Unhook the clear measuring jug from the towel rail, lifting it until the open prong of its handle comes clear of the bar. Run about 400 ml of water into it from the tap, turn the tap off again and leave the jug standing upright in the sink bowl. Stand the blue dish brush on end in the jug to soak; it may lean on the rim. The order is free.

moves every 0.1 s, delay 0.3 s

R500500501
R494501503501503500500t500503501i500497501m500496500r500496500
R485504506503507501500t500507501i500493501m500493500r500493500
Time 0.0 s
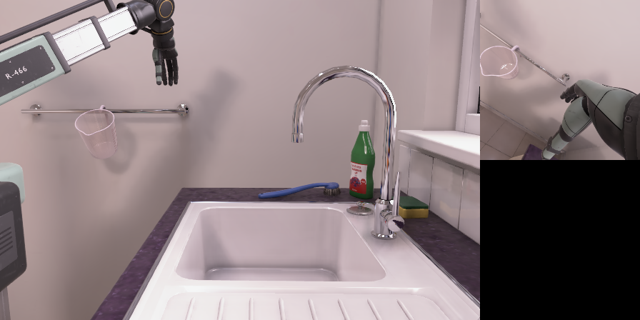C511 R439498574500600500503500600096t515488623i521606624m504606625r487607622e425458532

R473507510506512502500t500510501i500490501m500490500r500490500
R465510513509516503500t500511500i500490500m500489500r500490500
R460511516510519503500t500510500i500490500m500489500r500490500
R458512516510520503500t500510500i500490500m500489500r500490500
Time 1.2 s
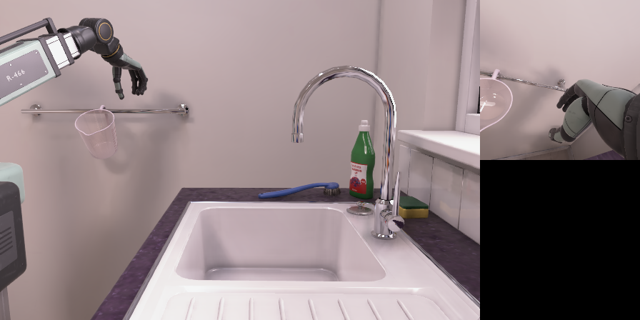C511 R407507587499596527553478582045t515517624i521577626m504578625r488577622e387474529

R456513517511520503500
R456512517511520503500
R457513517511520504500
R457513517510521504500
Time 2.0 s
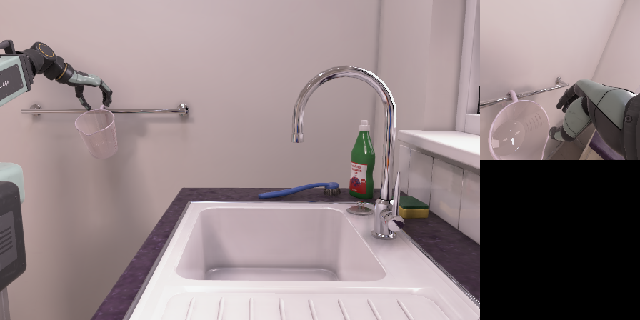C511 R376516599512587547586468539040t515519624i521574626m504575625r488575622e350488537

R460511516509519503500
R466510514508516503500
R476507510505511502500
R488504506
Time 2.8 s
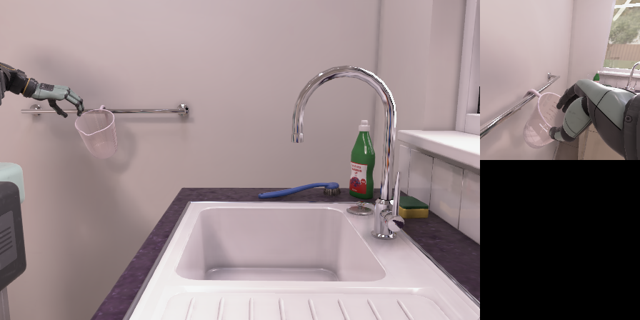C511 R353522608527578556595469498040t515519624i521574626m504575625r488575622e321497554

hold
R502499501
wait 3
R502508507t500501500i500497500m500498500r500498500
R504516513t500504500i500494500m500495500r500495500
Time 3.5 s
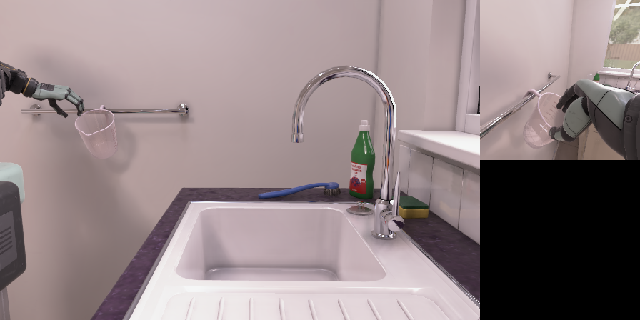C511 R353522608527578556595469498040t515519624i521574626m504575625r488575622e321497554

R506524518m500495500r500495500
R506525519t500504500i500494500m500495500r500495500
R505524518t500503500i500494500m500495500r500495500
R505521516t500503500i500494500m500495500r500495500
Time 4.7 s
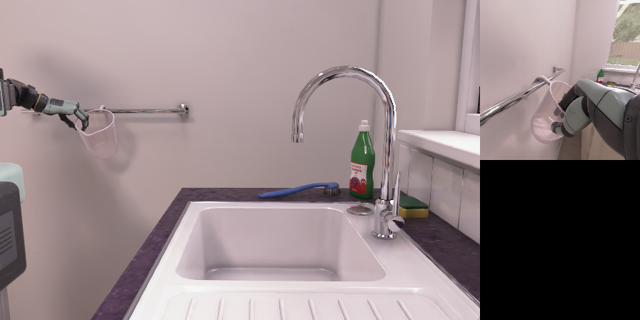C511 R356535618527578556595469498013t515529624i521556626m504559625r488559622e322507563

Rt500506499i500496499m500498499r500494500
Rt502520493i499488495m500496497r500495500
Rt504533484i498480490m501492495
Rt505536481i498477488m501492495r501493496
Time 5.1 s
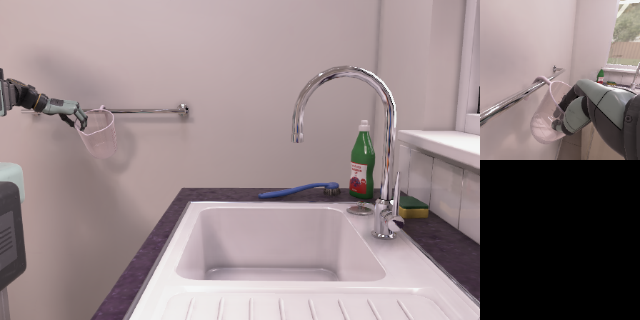C511 R356535618527578556595469498005t515533625i521552625m504553626r488552622e322507563

Rt504535481i497476487m500493496r502491496
R501498500i498475487m500493497
R501491494r502492496
R501481488
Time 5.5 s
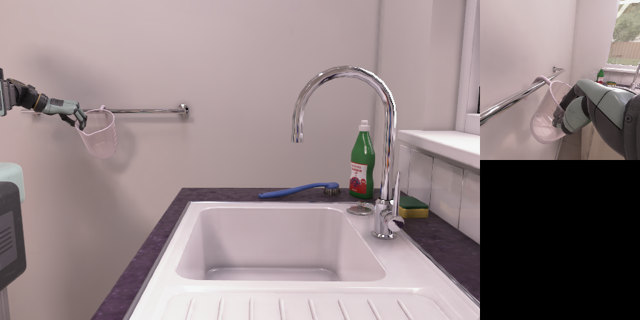C511 R356535618527578556595469498000t516537623i520551625m505549623r487550622e322507563

R500471481
R500465477
R500462475
R500461475t501528487i498478489m500496498r500495497
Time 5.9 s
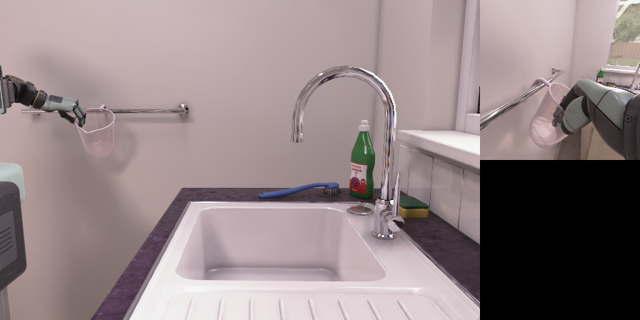C511 R356531615527578556595469498000t517537623i521551626m505549623r488549622e323504561

R502463473i498479490
R505466469t502531485i498477489m500494497r501493496
R512475465t503535482i497475487m500493496r502491496
R517484465i497474486r502494497
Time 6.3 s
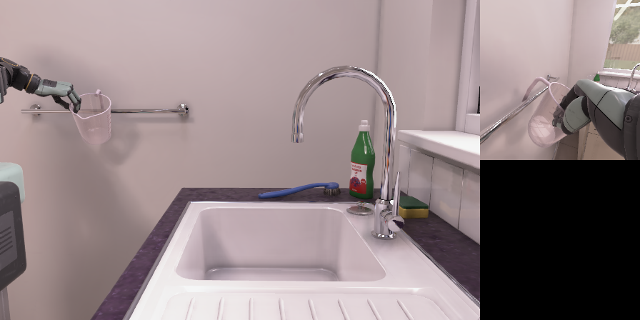C511 R356518607526578556595469498000t516537623i521551625m505549623r487551622e323494553

R515493475r501495498
hold
hold
hold
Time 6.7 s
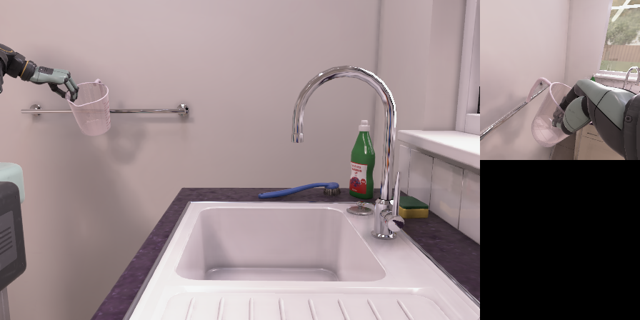C511 R360510595526579556595469498000t517536624i521551626m504548623r488548621e326487542

R517502493499503500500
R534504485497505501500
R550506478494506501500
R557506476493507502500
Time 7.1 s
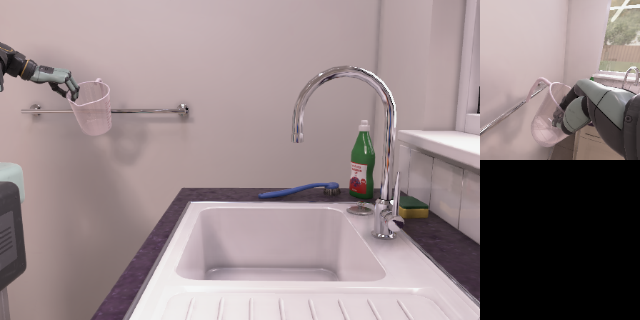C511 R361509593526578556595469498000t517536624i521551626m504548623r487548621e327487539

R560507474493507502500
R560507475493508502500
R560507475493508501500
R560506476492508501500t501535482r501494497
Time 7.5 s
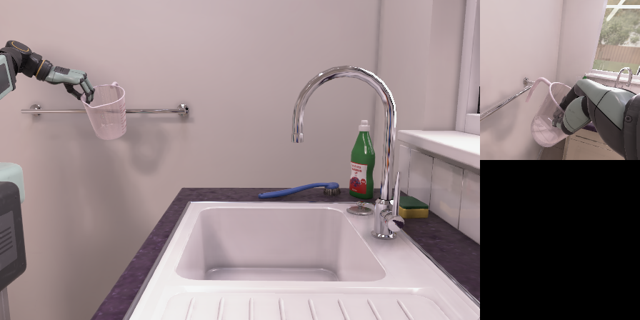C511 R378512585529583549595471493000t517536624i521551626m504548623r487548622e338487536

R561507475492508501500
R561507473493508501500
R560508471493508501500
R559508470493507501500
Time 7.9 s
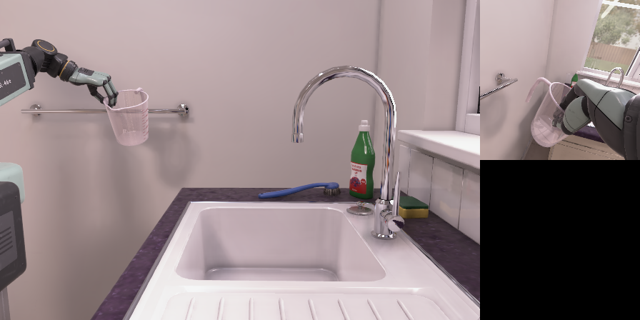C511 R399515576530587538595473487000t517536624i521551626m504548623r487548621e353487533

R558509469493507501500
R558509469493507501500
R557510468493507501500
R556509467494507501500
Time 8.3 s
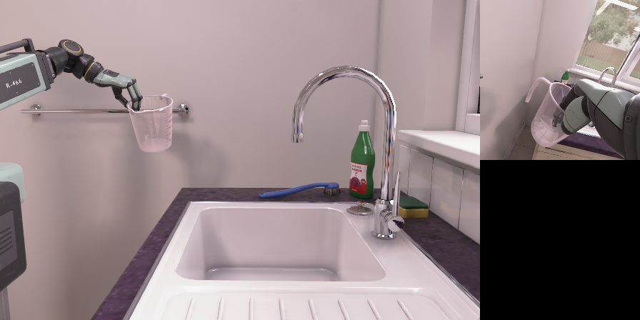C511 R420518565531591528595473481000t517536624i521551626m504548623r487548621e368488531

R555510466494507501500
R555510464494507500500
R554511464493506500500
R553511462494506500500
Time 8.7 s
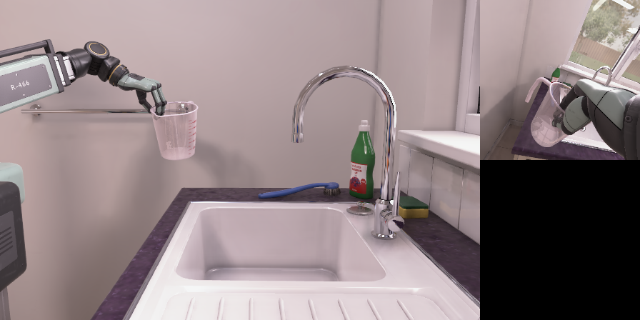C511 R440522553531593519593474475000t517536624i521551626m504548623r487548621e384489527

R552511462494506501500
R552511460494506501500
R551511460494506501500
R551512459494506500500
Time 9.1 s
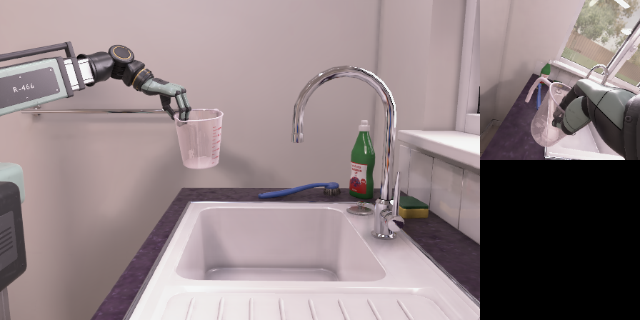C511 R459526540531595510592473471000t517536624i521551626m504548623r487548621e399491522

R550512459494506500500t500535482i497474486
R550512459494505500500
R548514458495505501500
R547517457495504501500
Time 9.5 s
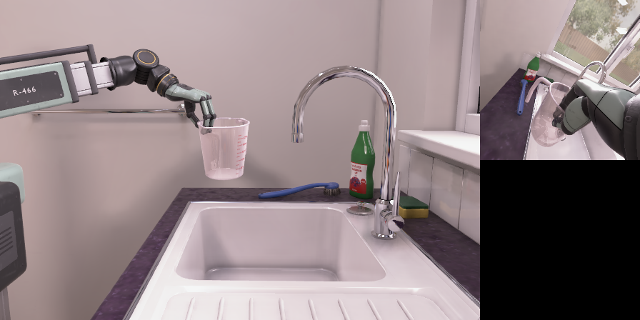C511 R478530525529596501590473466000t516536624i521550626m504548623r487548621e415494516

R543522456496503500500
R538527455496501500500
R531534455497499500500
R525539455497497500500
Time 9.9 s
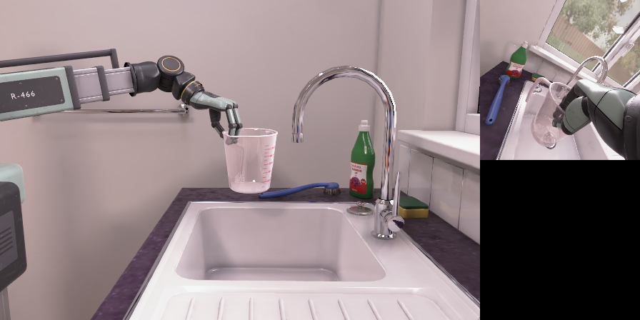C511 R494536509527596494589473463000t516536624i521551626m504548623r487548622e431497509

R519544456498496499500
R514547457499495499500
R511549460500494499500
R509551464500495500500
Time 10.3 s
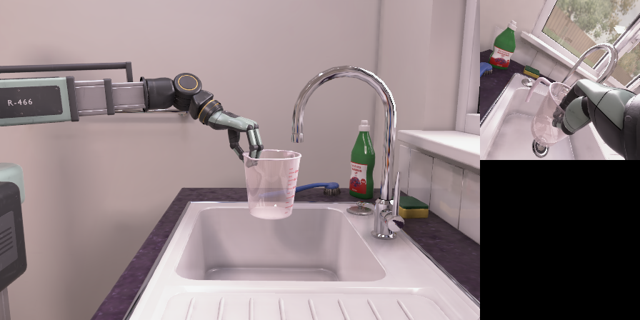C511 R506548493527596492589472465000t516536624i521551626m504548623r487548622e441506497

R508552472500496500500
R507553479
R507553486
R506552491
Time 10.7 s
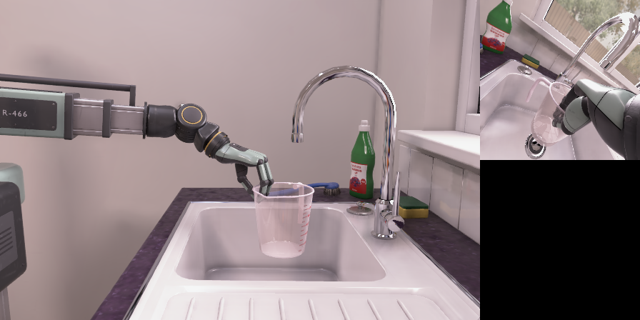C511 R510566479528596493591471471000t516536624i521551626m504548623r487548622e445520483

R505546494t499535482i497474485r502493497
R503538496
R502523498
R500510500500499500500
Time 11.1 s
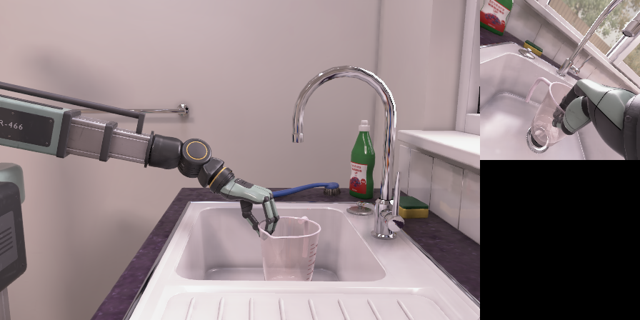C511 R512585474528596494592471472000t516536624i521550626m504548623r487548622e448536478

R500501501
hold
hold
hold
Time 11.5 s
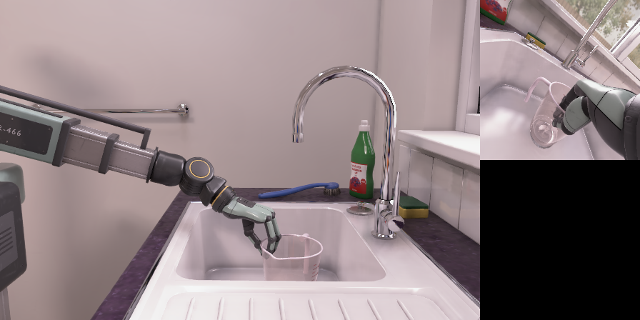C511 R513593473528596494592471473000t516536624i521550625m504548623r487548622e449545477

hold
R499498501
R498498501
hold
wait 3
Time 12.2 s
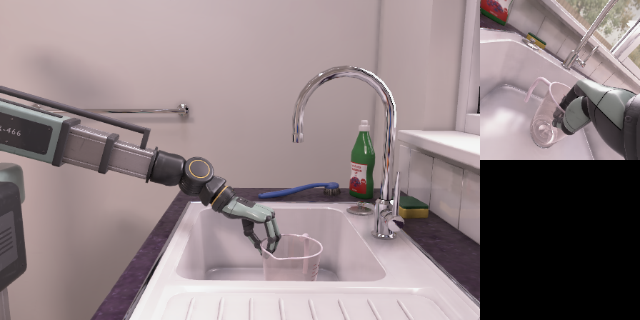C511 R513593473528596494592472473000t516536624i521550625m504548623r487548622e449544477

R500501501
R500503501
R500505501
R499506500
R499506500
R500506501
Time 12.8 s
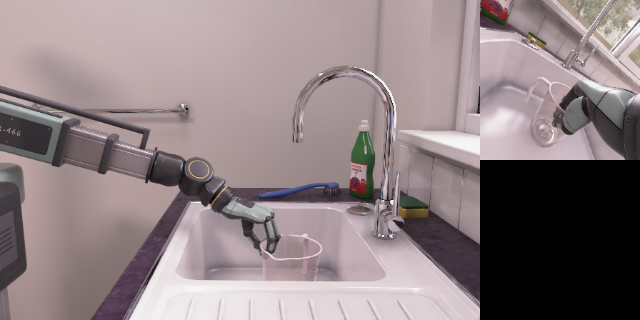C511 R513593473528596494592472473000t516536624i521550625m504548623r487548622e449545477

R500499501
Rt498534482m500495497r502492496
hold
hold
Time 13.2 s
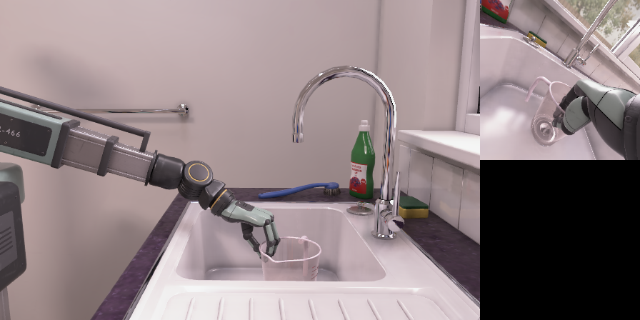C511 R513595473528596494592471473000t516536624i521550625m504548623r487548622e449546477

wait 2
Rt498525490i498481491m501496498r501495497
R500498501t499508498i499494498m500499500r500498499
Rt500499500i500501500m500501500r500501500
hold
Rt500500499m500501499r500501500
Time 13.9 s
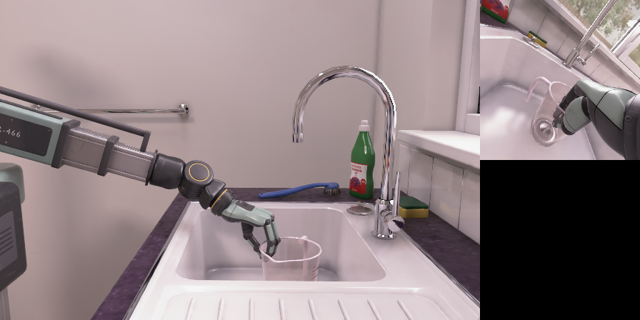C511 R513595473528596494592472473000t516535624i521550626m504548623r488549622e449546477

Ri500501500m500501500r500501500
Rt499498499i500503499m500503500r500503500
Rt499494500i500511499m500510501r500508500
Rt499490500i500515499m500514501r500515500
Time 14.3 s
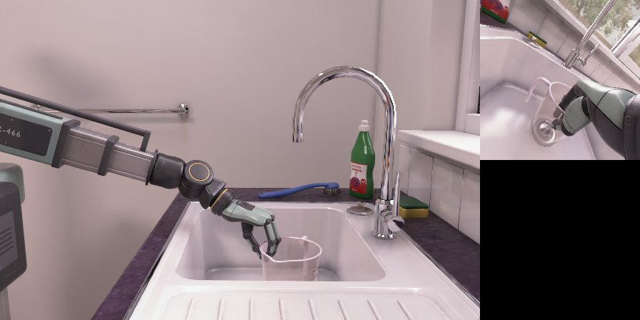C511 R513595473528596494592472473003t516533624i521552626m503549623r487550622e449546477

R499498501t499490501i500514500m500515502r501512500
R499489501t500491501i500511501m500514502r500511499
R498478501t500495501r500510500
R497464499t500499500
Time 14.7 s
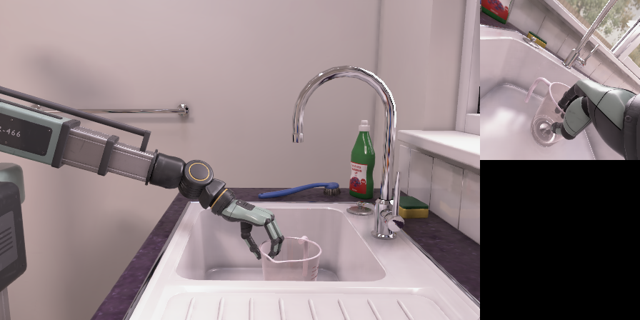C511 R513595473528596494592471473022t515526624i521564625m503561624r487561622e449546477

R497454495501498501500t500502500m501501500r500504500
R501449482504494503500t500502500
R506449469507490504500
R511451458510487505500
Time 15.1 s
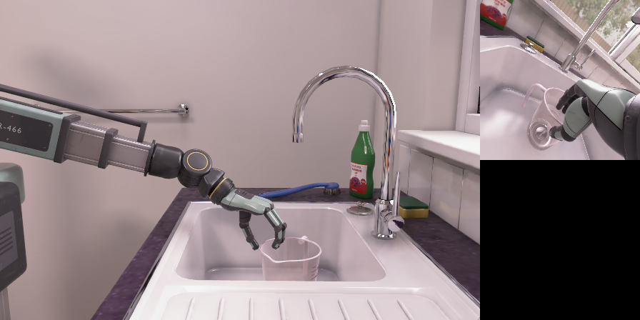C511 R512586473528596494592472473038t515520624i521572626m503572625r488572622e448541476

R514452455511485505500
R519452457511484505500
R525452461511483505500
R533454467511484505500
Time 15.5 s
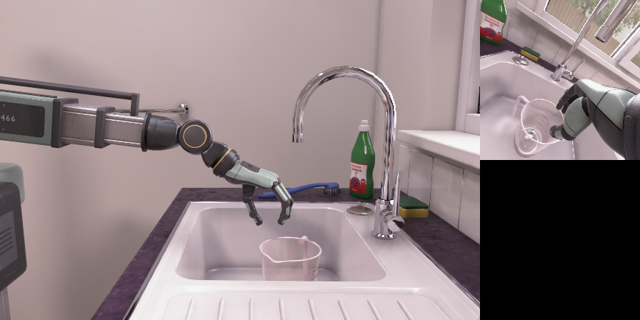C511 R514569462522597506596479482036t515521625i521573626m504572625r488573622e450525464

R540456472511484505500
R547459479510486505500
R552461485510487505500
R556463490509487505500
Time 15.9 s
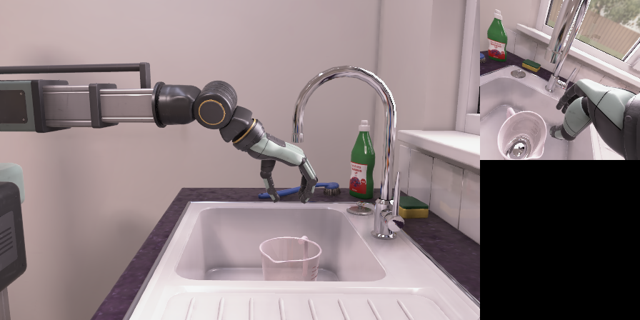C511 R525551448512596524599488501036t515521625i521573626m504572625r488573622e467507437

R557466491509488505500
R558471492508489504500
R558477494507491503500
R558486496506493502500
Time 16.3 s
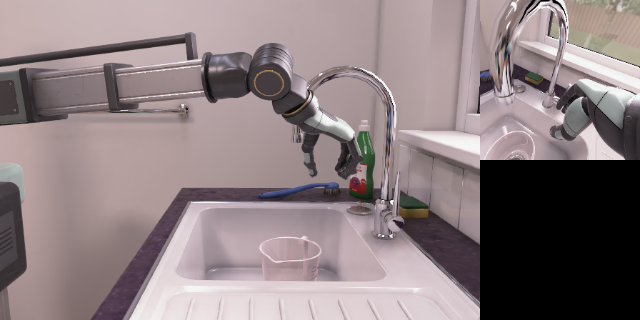C511 R542539444502594535599492514036t515521625i521573626m504572625r488573622e486498427

R556495497504495502500
R550503498
R542507499
R526505500
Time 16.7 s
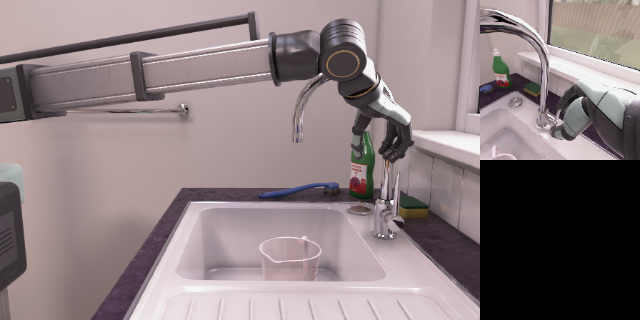C511 R562532441494591542597495524036t515521625i521573626m504572625r488573622e512492418

hold
hold
hold
R499499501
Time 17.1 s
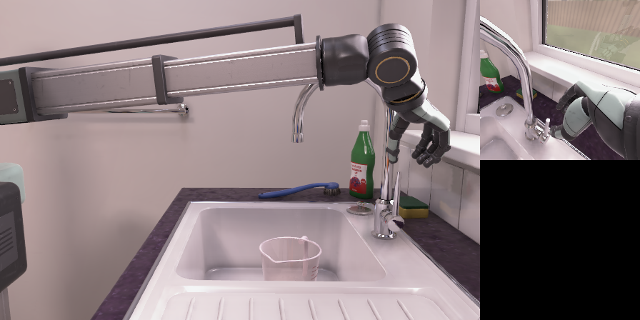C511 R576534441493590543596496526036t515521625i521573626m504572625r488573622e529493415

hold
R499504503t500504500i500495500m500496500r500497500
R498513508t500506500i500494500m500495500r500495500
R497521512i500494500m500495500r500495500
R498526514t500505500i500494500m500495500r500495500
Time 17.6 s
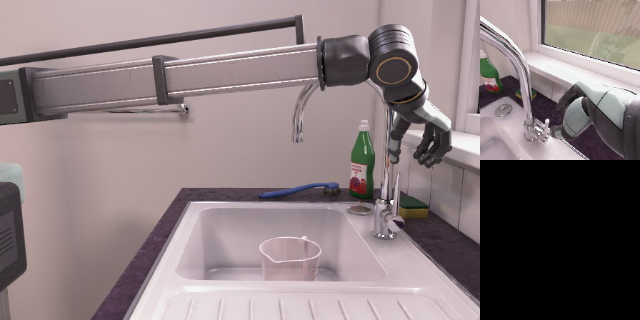C511 R576534441493590543597495526036t515521625i521573626m504572625r488573622e529493415

R498525513t500505500i500494500m500495500r500495500
R498524513t500505500i500494500m500495500r500495500
R498518511t500505500i500493500m500495500r500495500
R498510507t500505500i500493500m500495500r500495500
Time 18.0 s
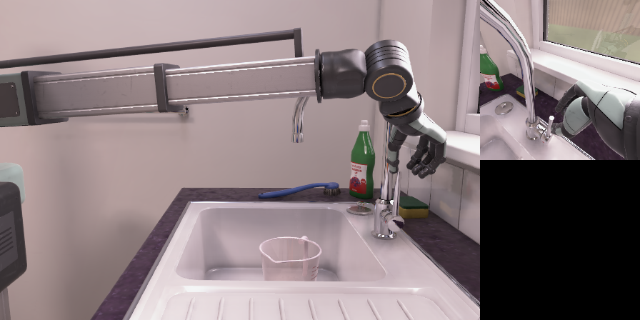C511 R576540444493590543597495526024t515527625i521565626m504566625r488567622e529499418

Rt500505500i500493500m500495500r500495500
Rt500500499i500493500m500495500r500495500
Ri500498499m500495500r500495500
Rm500495500r500495500
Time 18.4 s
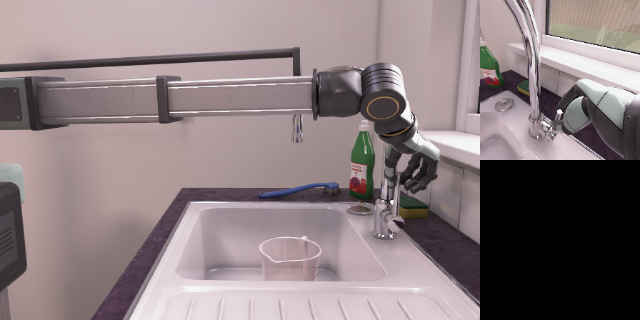C511 R575548447493590543597495526011t515533625i521557626m504560625r488561622e528506421

Rt500505499i500494498m500499499r500494500
Rt501513497i499490497m500499498r500493500
Rt501517495i499488496m500498498
Rm500497498
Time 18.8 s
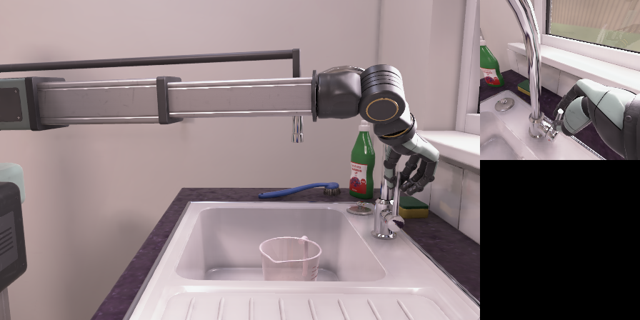C511 R575548447493590543597495526007t515532624i521555626m504554626r488554622e528506421

Ri499488496
R499498501
R493499501500500498500t502516494i498488495m500496498
R486500501500500497500t502514496i498489496m500497499
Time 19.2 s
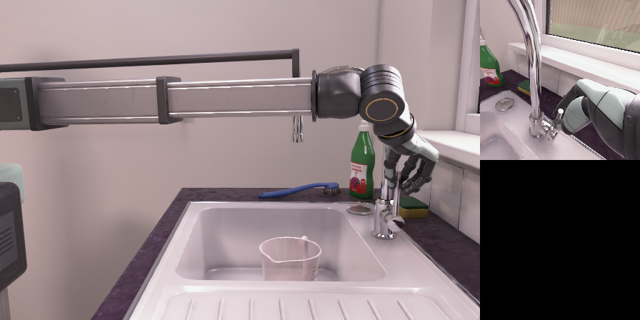C511 R575548447493590543597495526003t515535624i522553626m504554625r488548622e528506421

R477503501500499495500t502515495i498488495m500496498
R471506502500499495500t502515494i498486494m501494497
R471509502500500494500t502517493i497485493m501491496
R474510502500500495500t503517493i497486494m501489495
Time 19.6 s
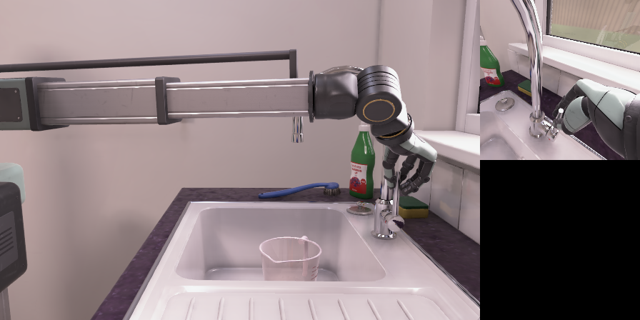C511 R574548447495590543596494525003t515536624i522553626m504555625r488548622e526506421

R480509501i497488495m501489496
R486508500500500499500
R491505500500500500500t504519493i498487495m501488496
hold
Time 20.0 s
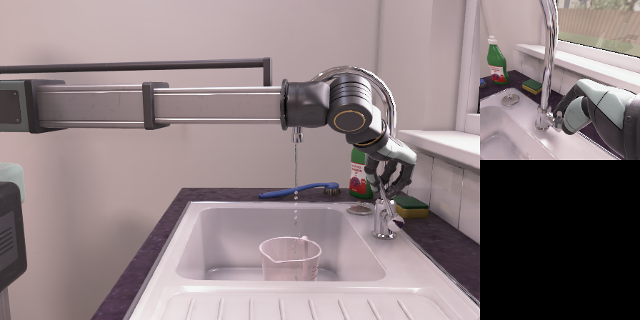C511 R566550448501590543596486526004t513537623i522551625m504560626r488548622e515510422

hold
hold
R496502500
hold
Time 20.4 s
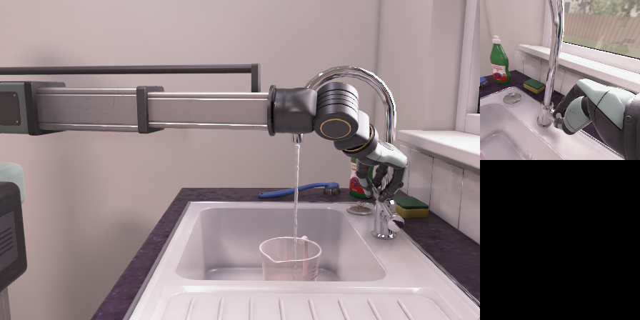C511 R563552448504590543595483525005t513537624i523550626m504563627r488548622e511512422

hold
hold
hold
hold
